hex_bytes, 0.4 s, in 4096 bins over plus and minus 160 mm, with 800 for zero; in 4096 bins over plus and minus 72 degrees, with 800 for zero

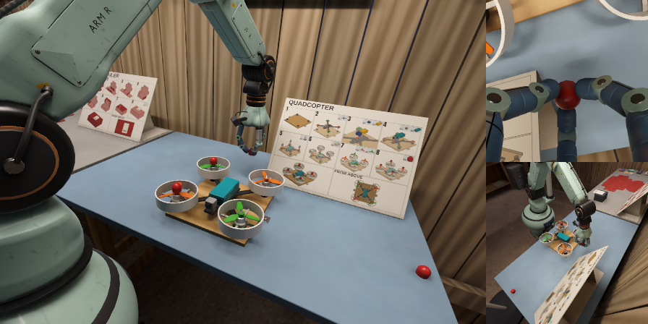R 49 295 689, 1 100 1, -33 -1 95, 18, tips 0 -16 146, 15 8 146, -16 9 146. Base. Camera 406, 3 45 90, 100 -7 0

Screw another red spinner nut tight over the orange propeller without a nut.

83244E7D58017FA479FAA800800800800800800800800800800800800
